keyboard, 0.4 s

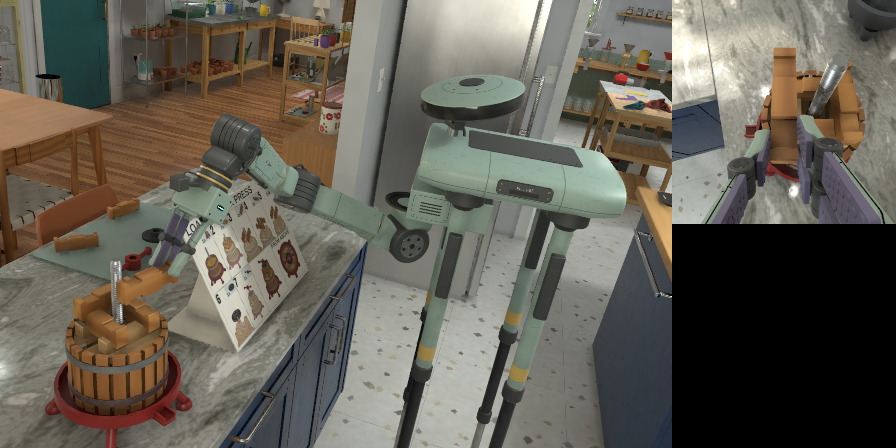R -222 508 880, -34 80 -49, -82 0 57, 21. Base. Camera 808, 5 41 91, 99 -13 0

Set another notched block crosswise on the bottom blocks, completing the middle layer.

> a20 f29 s12 x21
